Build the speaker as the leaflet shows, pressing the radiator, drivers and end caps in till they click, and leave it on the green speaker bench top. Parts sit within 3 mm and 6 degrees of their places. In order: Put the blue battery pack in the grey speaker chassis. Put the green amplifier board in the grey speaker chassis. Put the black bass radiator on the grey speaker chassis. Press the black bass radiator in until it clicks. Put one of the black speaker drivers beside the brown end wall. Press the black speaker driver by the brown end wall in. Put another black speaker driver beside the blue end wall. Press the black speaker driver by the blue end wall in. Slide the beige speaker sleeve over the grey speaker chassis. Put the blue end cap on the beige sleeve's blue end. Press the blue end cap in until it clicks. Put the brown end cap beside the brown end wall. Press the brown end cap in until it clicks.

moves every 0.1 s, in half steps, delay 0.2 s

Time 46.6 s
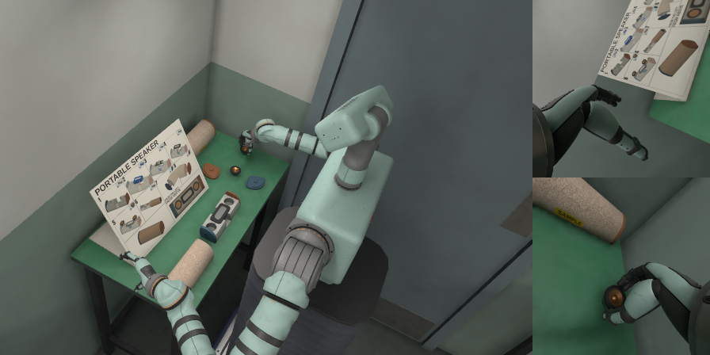C546 R536807586500600500452500588043t513512604i518567605m504567605e617756541 L455781414442579519546551427081t513510603i518411604m503411605e526741326

R502498499t501511498i500494499m500498499
Rt501513498i500492499
Rt501513497i500490498m500494499
hold
hold
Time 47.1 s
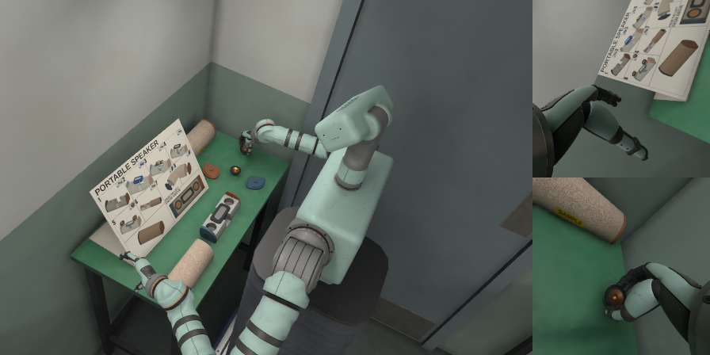C546 R536807586500600500452500588037t513516604i518565605m504566605e617756541 L455781414442579519546551428081t513510603i518411604m503411605e526741326

R502470496t500514498e505488512
R500444487499498498500e510484515
R495432465499494498500
R490430441500490500500
R489434424500488500500
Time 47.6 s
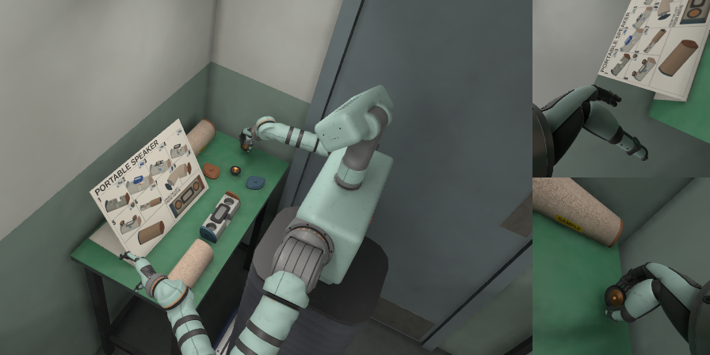C546 R536802585500600500451500587037t513515604i518564605m503564605e618754542 L455781414442579519546551427081t513510603i518411604m503411605e526741326

R487444415500488500500
R485462406500488500500
R483478400500486500500
R483488397497486500500
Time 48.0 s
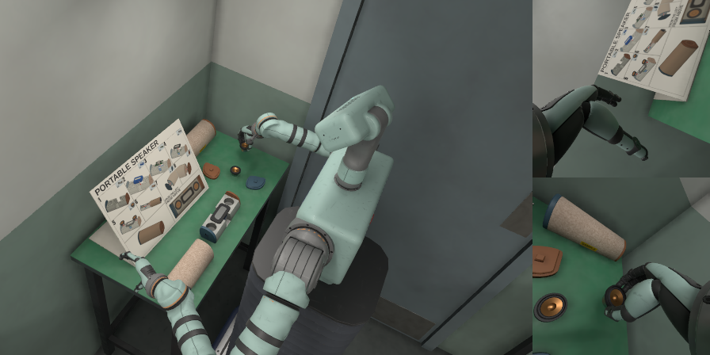C546 R533788569500600501444500583037t512515605i518564605m503564605e619755541 L455781414442579519546551428081t513510603i518411604m503411605e526741326

R484494399497486500500e483524473
R484498399500484500500e480524472
R486500398500484500500t502514497e476528465
R484504399499486498500e474528459
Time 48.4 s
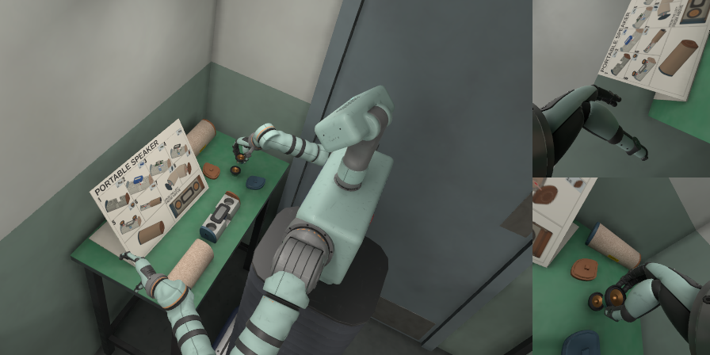C546 R529785547500600500436500577037t512515605i518564605m503564605e616760535 L455781414442579519546551428081t513510603i518411604m503411605e526741326

R483510400497486500500e474524459
R485518403498486501500e478522461
R489526411500488500500e482520466
R492530434500490500500
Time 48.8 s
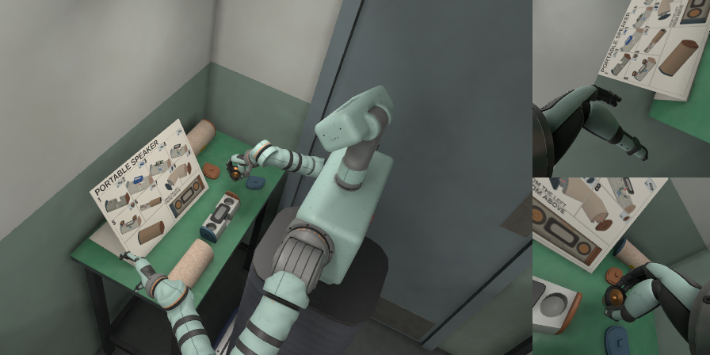C546 R525787525501600500428500569037t513515604i518564605m503564605e611766527 L455781414442579519546551428081t513510603i518411604m503411605e526741326

R495528460
R499516483497498500500
hold
hold
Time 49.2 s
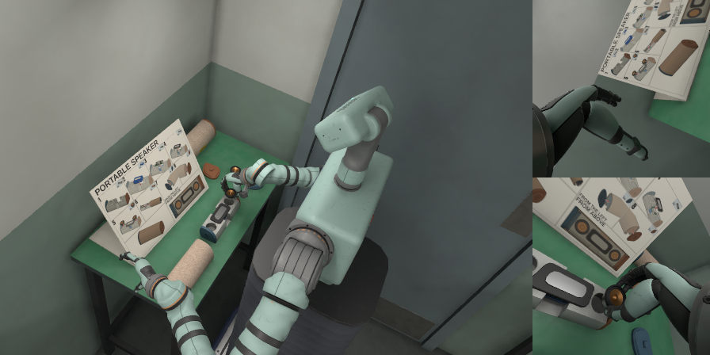C546 R523794510501600501423500564037t513515604i518565605m503564605e608769521 L455781414442579519546551428081t513510603i518411604m503411605e526741326

hold
hold
hold
R503498503
hold
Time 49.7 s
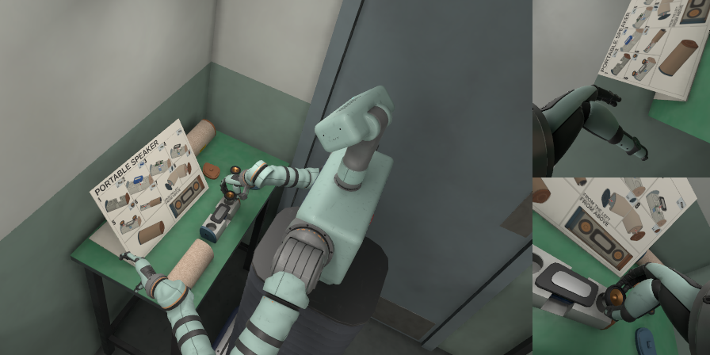C546 R522794509501600500423501564037t513515604i518565605m503564605e608769521 L455781414442579519546551428081t513510603i518411604m503411605e526741326

hold
hold
R503504500
R503514500503498500500
R503516500
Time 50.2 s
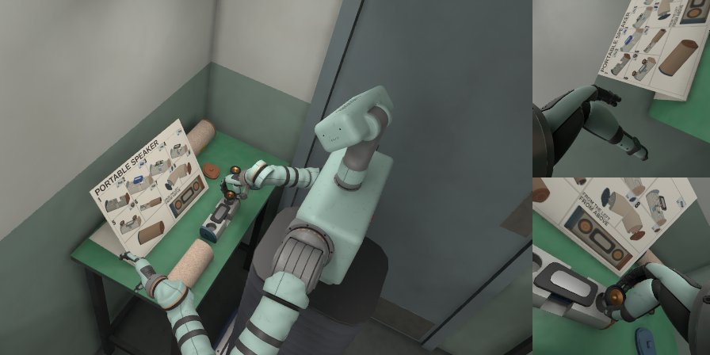C546 R523794510501600500423501564037t513515604i518565605m503564605e608769521 L455781414442579519546551428081t513510603i518411604m503411605e526741326

R501516502500500500500
R501516502
R503516500
R503512500
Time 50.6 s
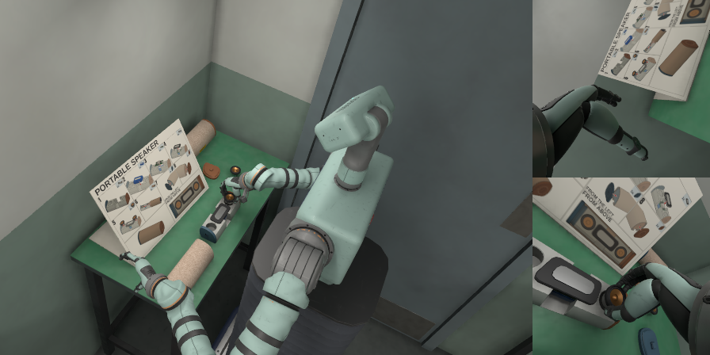C546 R523798510501600501422500563037t513515604i518565605m503564605e609769522 L455781414442579519546551428081t513510603i518411604m503411605e526741326

R503508500t500510498i499493499m500496499
Rt500504500i500498500m500499500
R500498500t500499500i500501500m500501500
Rt500499500i500501500m500502500
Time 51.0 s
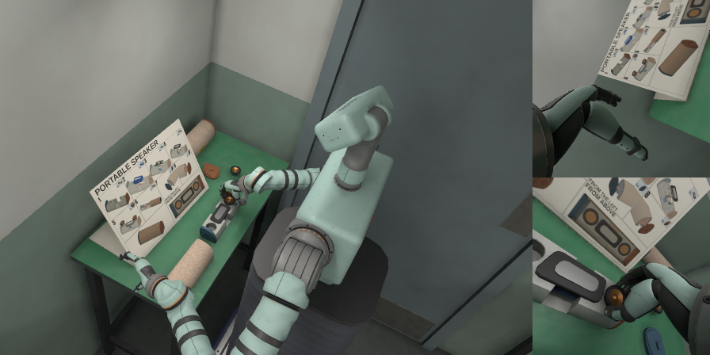C546 R523802510501600501422500563037t513515604i518565605m503564605e610769522 L455781414442579519546551428081t513510603i518411604m503411605e526741326

Rt500499500i500502500m500502500
Rt500498500i500503500m500503500
Rt500494500i500506500m500505500
Rt500493500m500505500
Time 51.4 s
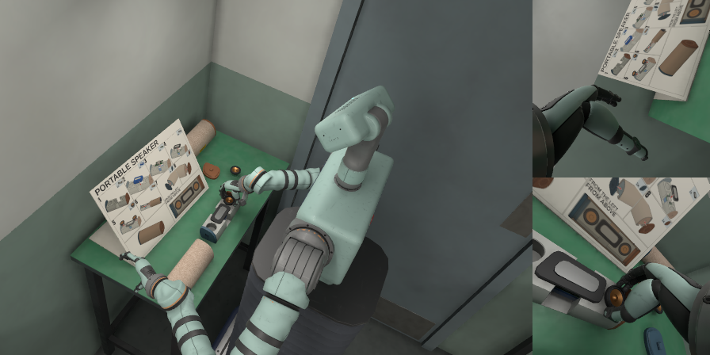C546 R523802510501600501422500563041t513513604i518566605m503566605e609769522 L455781414442579519546552428081t513510603i518411604m503411605e526741326

R503498500t500494500i500502500m500504500
Rt500498500m500503500
hold
Rt500501500
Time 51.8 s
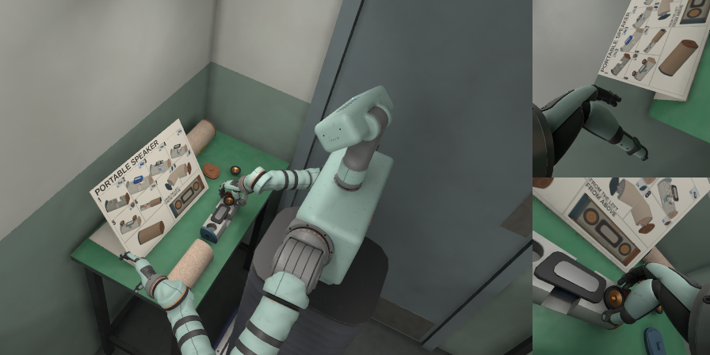C546 R523802510501600501422500563052t513507605i518571605m503571605e610769522 L455781414442579519546551428081t513510603i518411604m503411605e526741326

hold
hold
R501488502
R500478500498500501500t500503500i500497500m500498500
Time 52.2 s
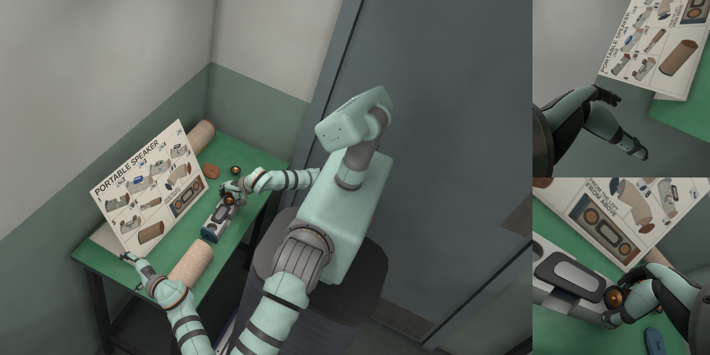C546 R523802510501600501422500563052t513507605i518571605m503572605e610769522 L455781414442579519546551428081t513510603i518411604m503411605e526741326

R500484500t500508500i500491500m500492500
R503494500498500501500t500512500i500488500m500488500
Rt500511500i500488500m500488500
Rt500510500i500495500m500489500
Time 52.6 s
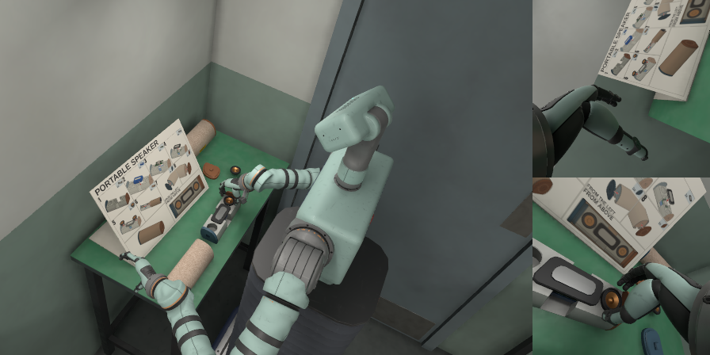C546 R522799510500600500422500563047t513510605i518568605m503570605e609769522 L455781414442579519546551428081t513510603i518411604m503411605e526741326

Rt500503500i500495500m500495500
Rt500503500m500496500
Rt500505498i499496499
Rt502522492i499486495m500492497
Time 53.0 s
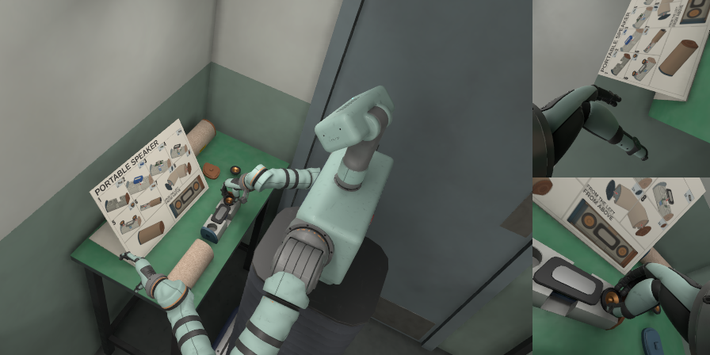C546 R523799510500600500422500563023t513521605i518557605m503557605e610769522 L455781414442579519546551428081t513510603i518411604m503411605e526741326

Rt500504499i500497499m500499499
Rt501515495i500490497m500495498
Rt499490504i500507503m500503502
hold
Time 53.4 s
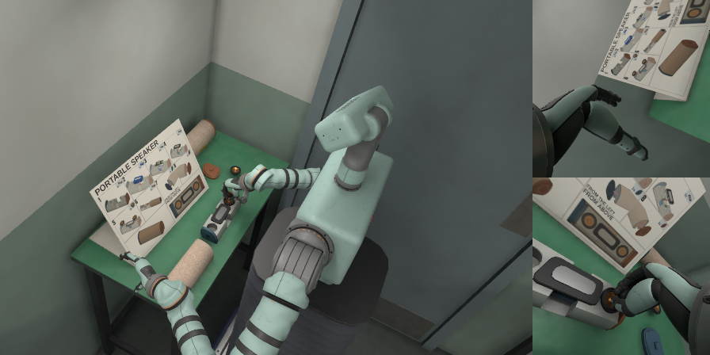C546 R523799510500600500422500563002t514534601i517547603m503551603e610769522 L455781414442579519546551428081t513510603i518411604m503411605e526741326

Ri500508502
R500498500
hold
R503500500e498496507
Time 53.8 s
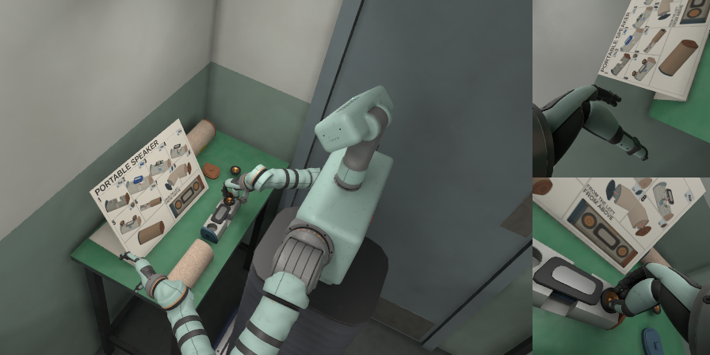C546 R523799510500600500422500563015t513526604i518553605m503554605e610769522 L455781414442579519546551428081t513510603i518411604m503411605e526741326

hold
hold
R501498502
hold
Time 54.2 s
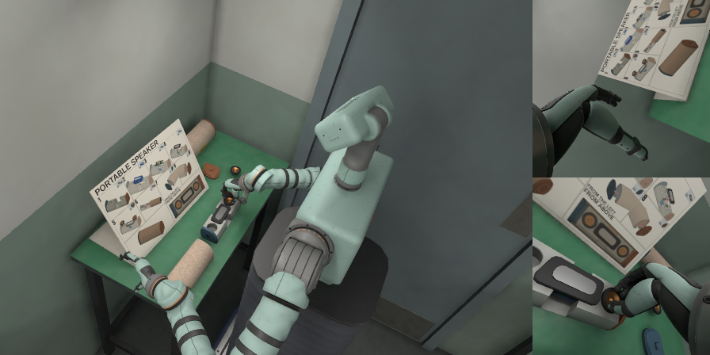C546 R523800509500600500422500563017t513525605i518555605m503554605e609768523 L455781414442579519546551428081t513510603i518411604m503411605e526741326

R501504502
R503508500
R503514500m500501500
R503518500t500499500
R503524500
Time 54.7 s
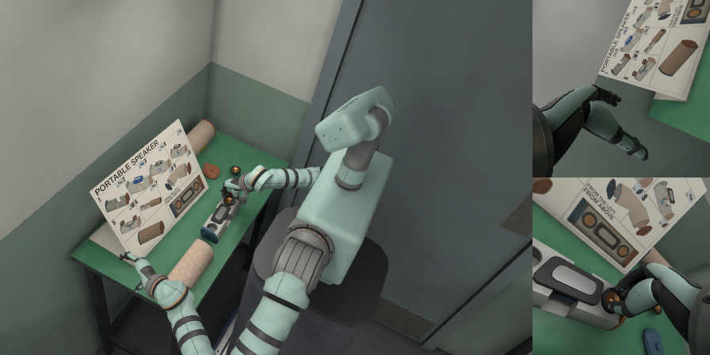C546 R522800510500600500422500563017t513525605i518555605m503554605e609768523 L456781414441579519546552428081t513510603i518411604m503411605e526741326

R501528502
hold
Rt501505499i500497500m500499500
R503518503t502515496i500491498m500495499
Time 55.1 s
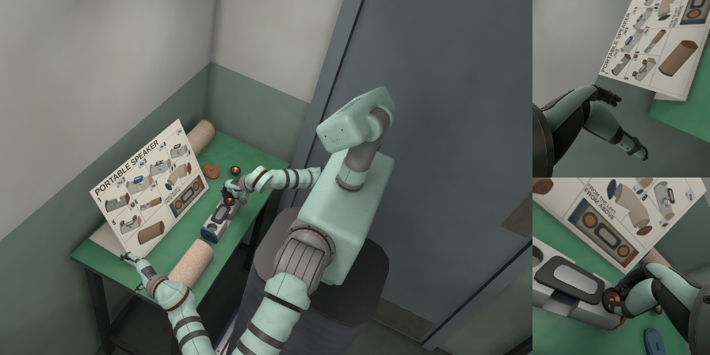C546 R522800509499600500422499563018t512525604i517555605m503555605e609768523 L456780414441579519546552428081t513510603i518411604m503411605e526741326

R503508503t502519494i500488496m500494498
R501498502t501512497i500491498m500497499
R503486500t499494502i500502501m500504501
R503484500t499484504i500509502m500507502
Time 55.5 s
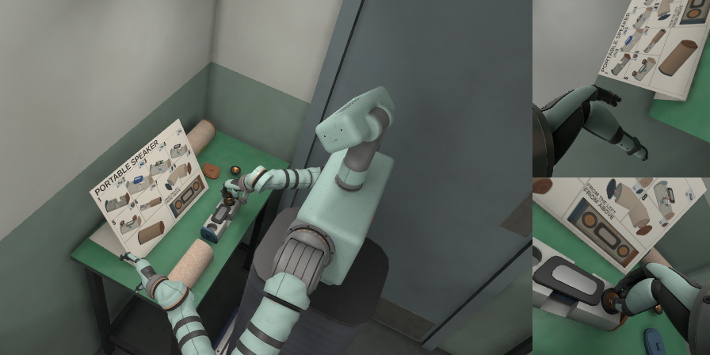C546 R522801510499600500422500563002t514536601i518550604m503550604e610768523 L456781414442579519546552428081t513510603i518411604m503411605e526742326

R504490499t499484504i500509502m500506502
Rm500504501
hold
R500494503
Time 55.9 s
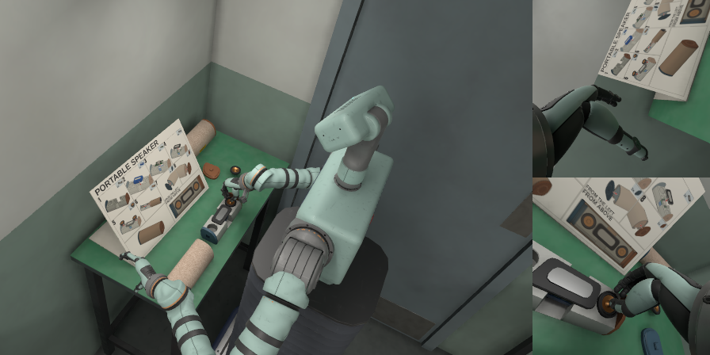C546 R523799510500600500422500563016t513526604i518555605m503555605e609769522 L455781414442579519546552428081t513510603i518411604m503411605e526741326

R502474512502504506500
R506454526507508515500t500499500i500501500m500501500e514492514
R511462558514516530500t500493500i500507500m500507500e542478538
R518482588520522543500t500488500i500512500m500512500e568466548
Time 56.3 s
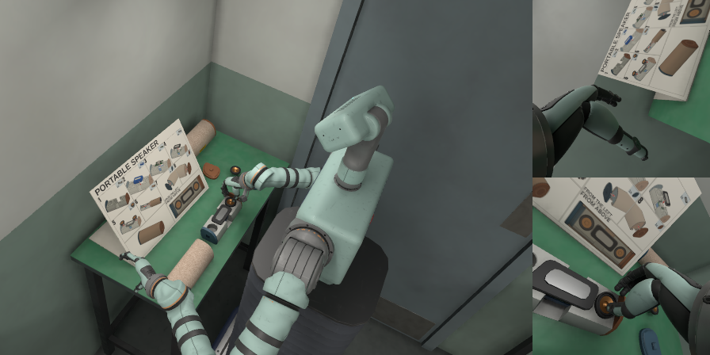C546 R522797511498600500423498564023t512521605i518557605m503557605e610769522 L455781414442579519546551428081t513510603i518411604m503411605e526741326

R520494603514524535500t500484500i500516500m500516500e562466540
R515500607501526517500t500486500i500514500m500513500e535472533
R509508609490526490500e497482528
R506512604479524468500e468488527
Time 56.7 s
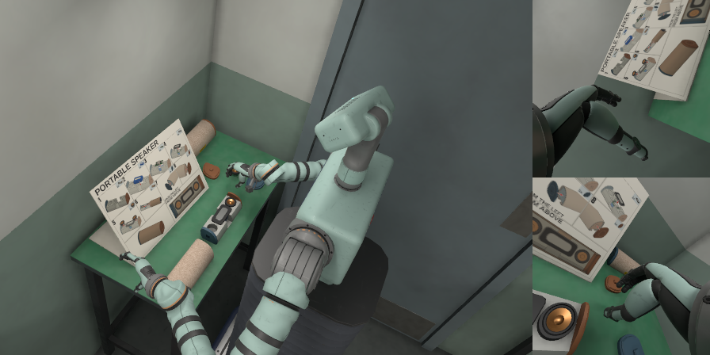C546 R525792528475596513437474573045t512511605i518568606m503568606e621763531 L456781414442579519546552428081t513510603i518411604m503411605e526741326

R503510586478520464500e455492521
R501506561483516470500e456494516
R503502532492510484500
hold
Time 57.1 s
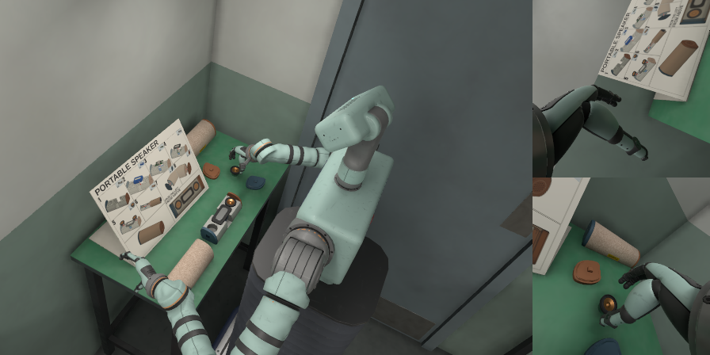C546 R527794550492600504449493585062t512502605i518577606m503576606e616759537 L455781414442579519546551428081t513510603i518411604m503411605e526741326

hold
hold
hold
hold
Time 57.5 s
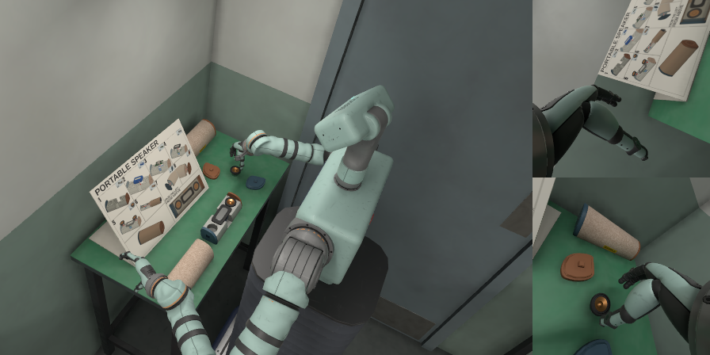C546 R527795554500600500452500588062t512502605i518577606m503576606e613759538 L455781414442579519546551428081t513510603i518411604m503411605e526741326

R500500500
hold
hold
hold
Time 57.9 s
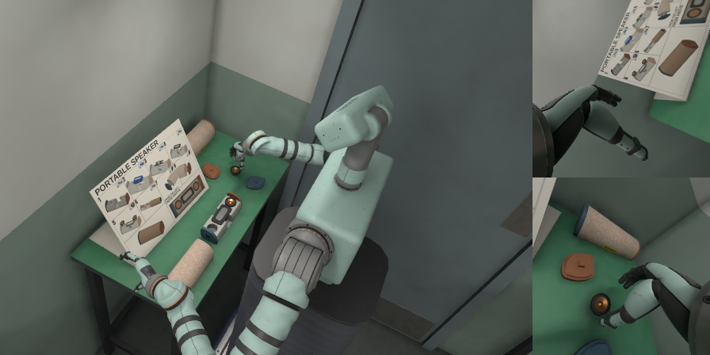C546 R527795554500600500452500588062t512502605i518577606m503576606e613759537 L455781414442579519546551428081t513510603i518411604m503411605e526741326

R503518500
R503538500
R503542500
R503536500500498500500i500498500m500497500
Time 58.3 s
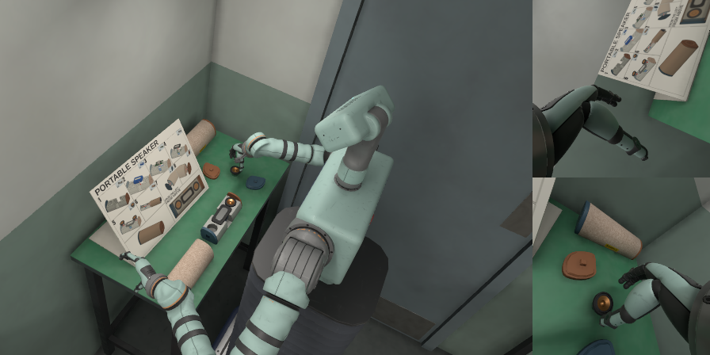C546 R527799554500600500452500588062t512502605i518577606m503576606e613759537 L455781414442579519546551428081t513510603i518411604m503411605e526741326

R503528500t500506500i500493500m500492500
R503518500t500509500i500489500m500488500
R502508499t500509500i500489500m500488500
Rt500508500i500491500m500494500
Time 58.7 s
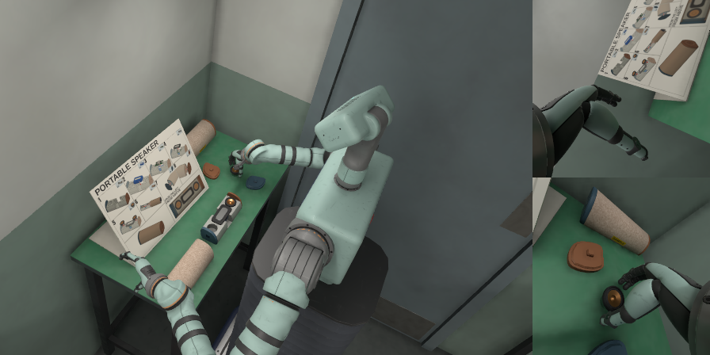C546 R527807554500600500451500587055t512505605i518573606m503571606e614760536 L455781414442579519546551428081t513510603i518411604m503411605e526741326

Rt500508500m500496500
Rt500501499m500498499
Rt501505499i500495499m500496499
Rt501511498i500492498m500495498
